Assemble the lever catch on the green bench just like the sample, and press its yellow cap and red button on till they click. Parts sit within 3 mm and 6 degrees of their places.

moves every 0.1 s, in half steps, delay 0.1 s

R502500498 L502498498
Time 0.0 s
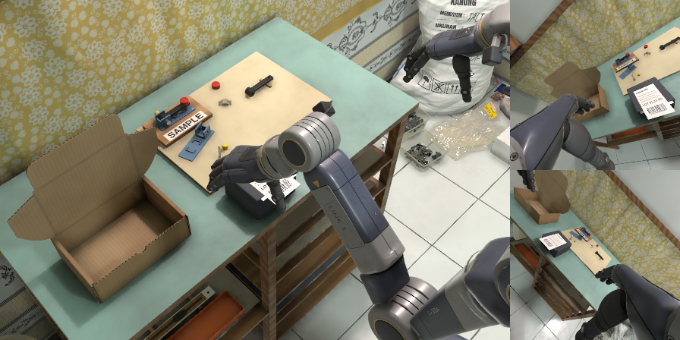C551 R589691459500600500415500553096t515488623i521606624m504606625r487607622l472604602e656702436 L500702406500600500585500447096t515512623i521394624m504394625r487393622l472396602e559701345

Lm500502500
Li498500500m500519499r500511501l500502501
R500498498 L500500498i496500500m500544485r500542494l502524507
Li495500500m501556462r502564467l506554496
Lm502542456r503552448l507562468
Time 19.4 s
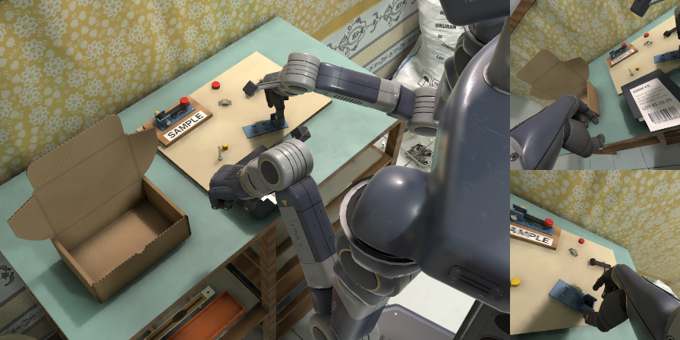C551 R512747500498600499468501595024t515520624i516574625m506544574r490541566l479540559e595723473 L493727416500600500585500447011t515471624i516435626m506457574r490460566l479461560e539731354

hold
R502500498
R500500500t500504500i499497500
R490496506500502500500
R478492515502506500500i500496500
R457492529502510500500t500503500i500496500e455470539
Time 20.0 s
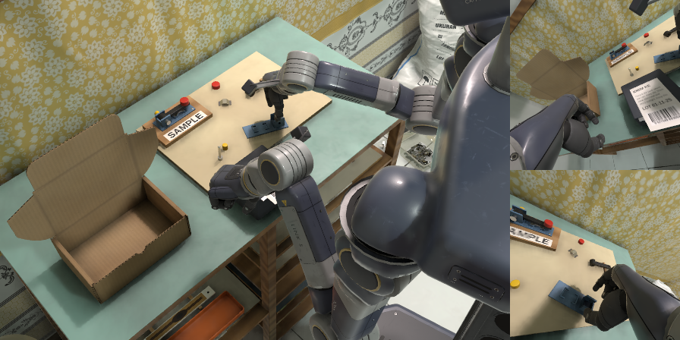C551 R511747501499600499469501595020t515522624i515572625m506544574r490541566l479540559e594722474 L493727416500600500585500447011t515471624i516435626m506457574r490460566l479461560e539731354

R439494540502514500500t500503500i500496500e437458544
R427498548502518500500i500496500
R423502552504518500500t500501500i500499500
R427508550504518500500t500507499i501493499m500500499r500500499l500500499
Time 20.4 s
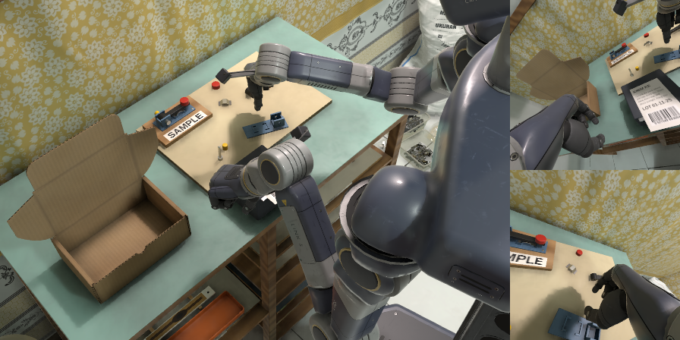C551 R498746509499600500479500598015t515526624i515568625m506544574r490541566l479540559e581714482 L493727416500600500585500447011t515471624i516435626m506457574r490460566l479461560e539731354

R435514542504516500500t500502500i500498500m500500501r500499500l500499500
R453514531502512500500t500506499i500493499m500500499r500500499
R471510519502508502500t501514496i502486496m500500497r500500497l500500498
R488504510t500502500i500498500m499500500r500500499l500501500
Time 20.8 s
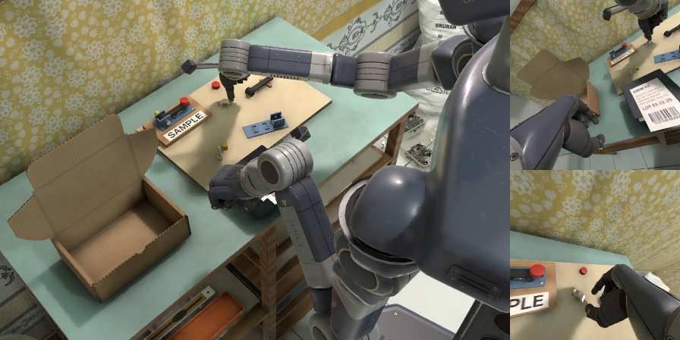C551 R484749519501600502491498600009t515529624i516564625m506543574r490540566l479539559e565705483 L493727416500600500585500447011t515471624i516435626m506457574r490460566l479461560e539731354

Rt500495502i499506502m500500501r500500501l500500501
Rt499490503i498511503
Ri499506501m500500501
hold
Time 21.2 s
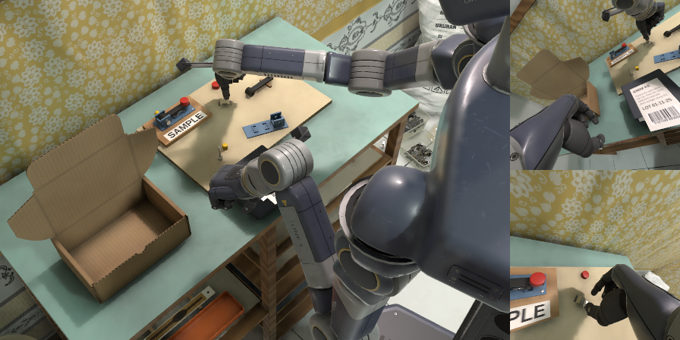C551 R482750520500600502493498600009t515530624i515564625m506544574r490540566l478539560e563703482 L493727416500600500585500447011t515471624i516435626m506457574r490460566l479461560e539731354

hold
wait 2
R500496496500498498500
hold
R496508496500498500500
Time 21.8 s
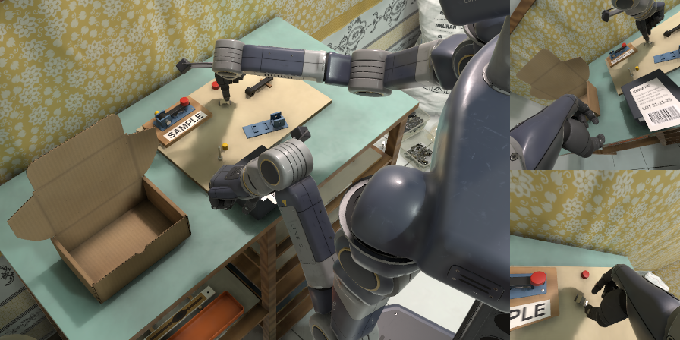C551 R482749520500600503492497600012t515528625i515565625m506544574r490540566l478539560e563703482 L493727416500600500585500447011t515471624i516435626m506457574r490460566l479461560e539731354

R494522498
R494530498
R494530500
R496524500
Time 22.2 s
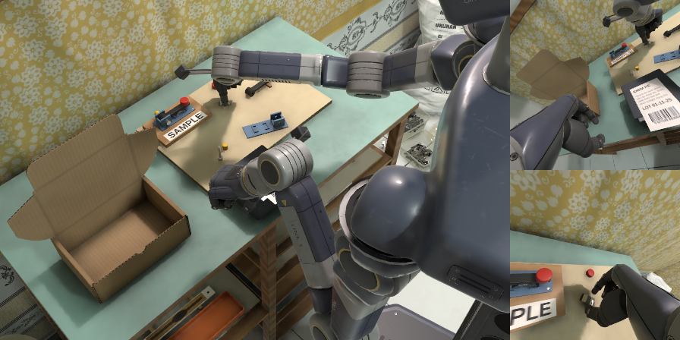C551 R480755520500600502491498600012t515528625i515565625m506544574r490540566l478539560e562704481 L493727416500600500585500447011t515471624i516435626m506457574r490460566l479461560e539731354

R498516498
hold
hold
hold
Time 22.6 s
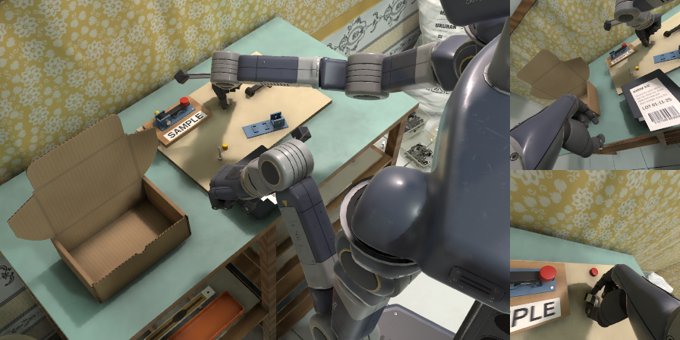C551 R480757520500600503491497600011t514528624i515565625m506544574r490540566l478539560e560704480 L493727416500600500585500447011t515471624i516435626m506457574r490460566l479461560e539731354

R504502500t502499500
R506494498
R508482498e506496510
R510470498
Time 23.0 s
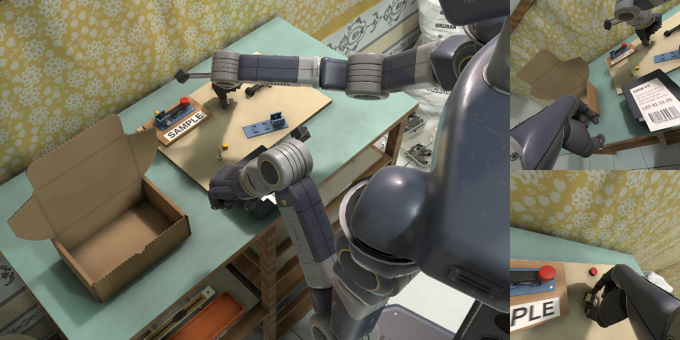C551 R480756520500600502491498600012t516528624i515565625m506544574r490540566l478539560e561704480 L493727416500600500585500447011t515471624i516435626m506457574r490460566l479461560e539731354

R514466498502502500500t499500500
R516470498
R514478500500502500500
R512488500
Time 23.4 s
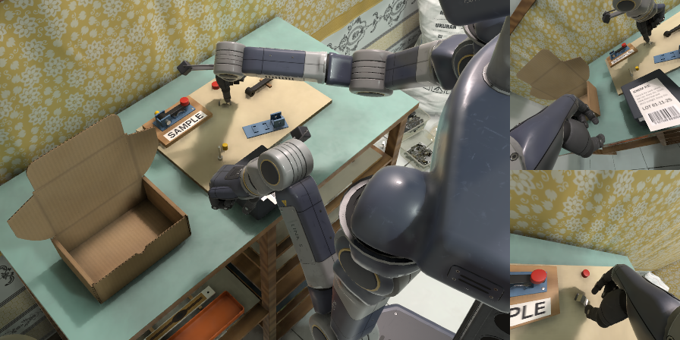C551 R483750520500600503492497600012t515527624i515565625m506544574r490540566l478539560e563704482 L493727416500600500585500447011t515471624i516435626m506457574r490460566l479461560e539731354

R508494500500502500500
hold
hold
hold
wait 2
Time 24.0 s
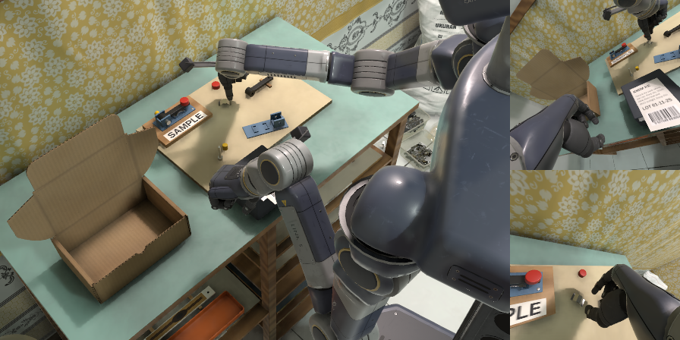C551 R484749520500600503493497600012t515527624i515565625m506544574r490540566l478539560e564704483 L493727416500600500585500447011t515471624i516435626m506457574r490460566l479461560e539731354

hold
R498512498
R496526498
R494532498
R494530500
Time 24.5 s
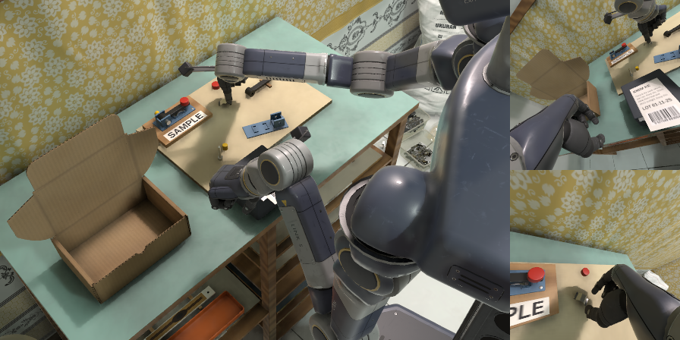C551 R483753520500600503493497600012t515527624i515565625m506544574r490540566l478539560e564704482 L493727416500600500585500447011t515471624i516435626m506457574r490460566l479461560e539731354

R496524498
R498516498
hold
hold
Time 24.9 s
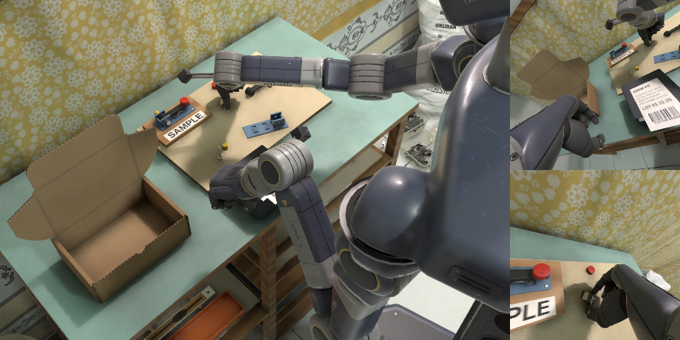C551 R482757520500600503493497600012t514528624i515565625m506544574r490540566l478539560e562705481 L493727416500600500585500447011t515471624i516435626m506457574r490460566l479461560e539731354

R502506500t502500500
hold
hold
R502504498
R502502498t503501501
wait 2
Rt504501500
hold
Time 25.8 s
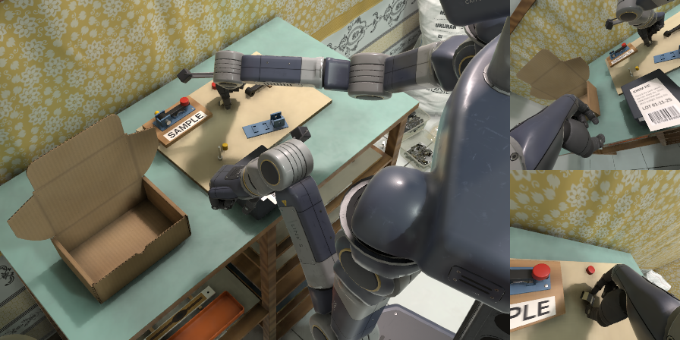C551 R482757520500600503493497600011t514528625i515565625m506544574r490540566l478539560e562704481 L493727416500600500585500447011t515471624i516435626m506457574r490460566l479461560e539731354

Rt502506500i500496500
Rt501506500i500495500
R502502500t501506500i500495500
Rt501508499i500495500
Rt502509499i501495500
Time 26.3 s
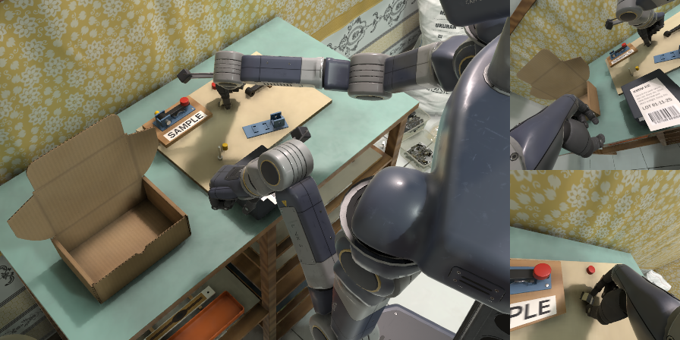C551 R482757520500600503493497600007t513530625i515561626m506543574r490540566l478539560e562704481 L493727416500600500585500447011t515471624i516435626m506457574r490460566l479461560e539731354

Rt502509499i501494500
Rt502505499i501498499
Ri500498499m500500499r500500499l501500499
hold
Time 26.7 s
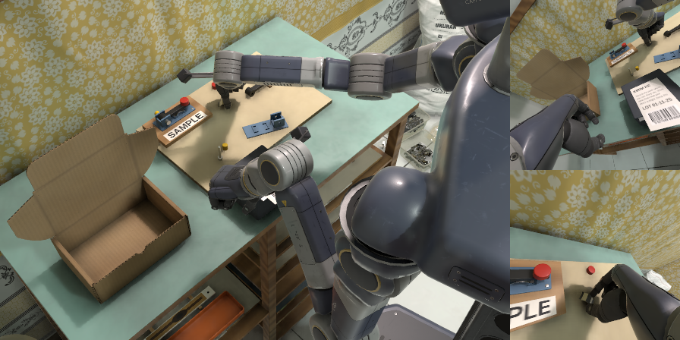C551 R482757520500600503493497600005t514531626i516559626m506543574r490540566l478539560e562704481 L493727416500600500585500447011t515471624i516435626m506457574r490460566l479461560e539731354

Rm500500498
hold
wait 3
R502500500
R504498500
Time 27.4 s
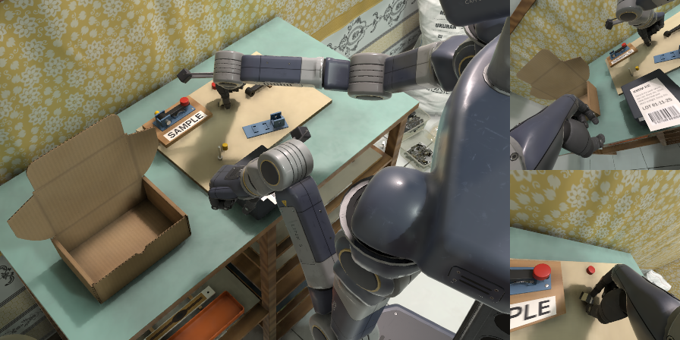C551 R482757520500600503493497600005t514531625i516559626m506544573r490540565l479539559e562704481 L493727416500600500585500447011t515471624i516435626m506457574r490460566l479461560e539731354

R504488500
R506478496498500500500
R517466482496496502500t500503499r500500499l500501499
R533462467494490504500i500499500e544520511
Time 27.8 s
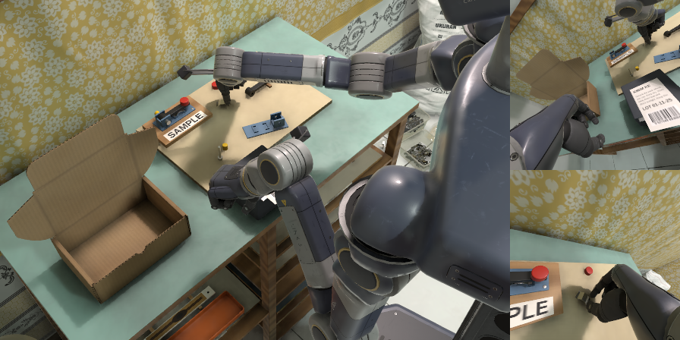C551 R483754519500600502493498600000t515536624i516557625m506544572r490540565l479539559e563704481 L493727416500600500585500447011t515471624i516435626m506457574r490460566l479461560e539731354

R552470447488482506500t500504500i501496500m500500502r500500501l500500501e568538506
R564480432484478508500e580550492
R568494426484476508500t500503500i501495500e581552478
R564502432484478506500t500504500
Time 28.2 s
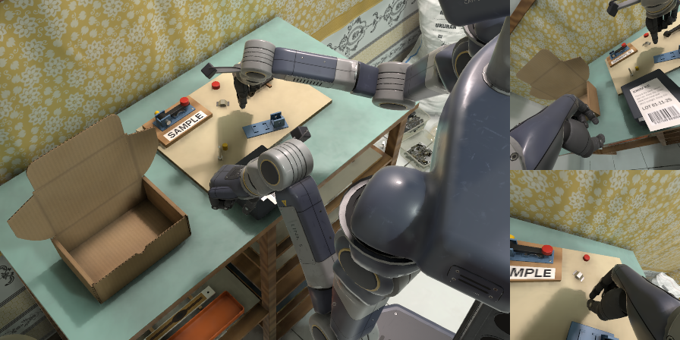C551 R494748507495600492479506598000t515539624i517554626m506543574r490540566l479539559e577713482 L493727416500600500585500447011t515471624i516435626m506457574r490460566l479461560e539732354

R548508447486484504500t500501500i500499500
R523506473492490502500t500502499i500498499m500500499r500500499l500500499
R506502492498496500500t500502499i500497499 L500500498
Rm500500498
